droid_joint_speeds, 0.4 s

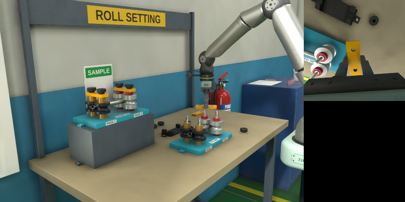R joints 98 23 6 107 -3 50 -30, 9 -485 979, 0 -1 -100, -87 -50 1, 32. Torso joints 519. Base. Camera 1135 193 1272, -72 -66 -20, -67 74 -3

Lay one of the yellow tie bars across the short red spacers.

[-0.44, -0.37, -0.15, 0.33, 0.07, 0.03, 1.31, 1.00, 0.000, 0.000, 0.000, 0.000]
